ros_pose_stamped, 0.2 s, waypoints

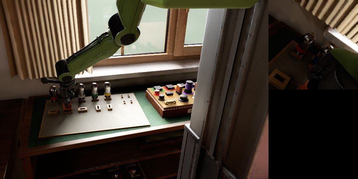R 273 -591 61, 0 0 -100, -8 -100 0, 33, tips 15 23 124, 23 70 126, 6 70 126, -10 40 66. Base. Camera 282 373 569, -30 -86 -43, -95 31 3
pose: {position: {x: 0.2725, y: -0.5906, z: 0.0611}, orientation: {x: 0.999, y: -0.041, z: 0.000, w: 0.002}}
gripper: {position: 0.0326}
thumb: {thumb_x: 0.0149, thumb_y: 0.0226, thumb_z: 0.1243}
index: {index_x: 0.0235, index_y: 0.0702, index_z: 0.1258}
middle: {middle_x: 0.0062, middle_y: 0.0702, middle_z: 0.1257}
ring: {ring_x: -0.0101, ring_y: 0.0402, ring_z: 0.0656}
base: {forward: 0.0000, left: 0.0000, turn_left: 0.000}

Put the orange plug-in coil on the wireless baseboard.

pose: {position: {x: 0.2718, y: -0.5904, z: 0.0571}, orientation: {x: 0.999, y: -0.041, z: 0.001, w: 0.001}}
gripper: {position: 0.0307}
thumb: {thumb_x: 0.0149, thumb_y: 0.0236, thumb_z: 0.1243}
index: {index_x: 0.0235, index_y: 0.0672, index_z: 0.1248}
middle: {middle_x: 0.0062, middle_y: 0.0692, middle_z: 0.1247}
ring: {ring_x: -0.0101, ring_y: 0.0404, ring_z: 0.0652}
base: {forward: 0.0002, left: 0.0000, turn_left: 0.000}
